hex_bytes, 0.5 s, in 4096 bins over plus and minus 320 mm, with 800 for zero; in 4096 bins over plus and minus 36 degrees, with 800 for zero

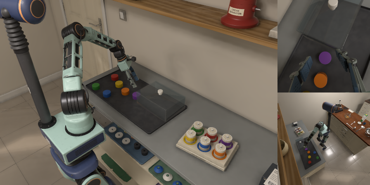R -67 920 1392, 40 92 -7, -16 -1 -99, 75. Base. Camera 1865, -3 59 81, 100 5 0

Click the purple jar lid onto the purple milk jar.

7C37DA8407FF80681D745800800800
